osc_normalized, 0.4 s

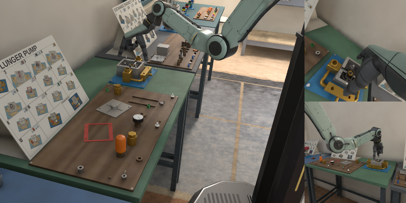R 580 -362 907, 0 3 -100, 96 -27 -1, 81, tips 19 -13 147, 20 123 149, 8 52 89, -13 48 79. Base. Camera 496 1088 1458, -2 -88 -48, -100 -1 6

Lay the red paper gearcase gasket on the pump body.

[0.002, 0.006, 0.086, 0.000, 0.000, 0.000, -0.13, -0.001, 0.092, 0.010, -0.002, -0.064, 0.010, 0.000, 0.000, 0.000, 0.000, 0.000, 0.000, 0.000, 0.000, 0.000]
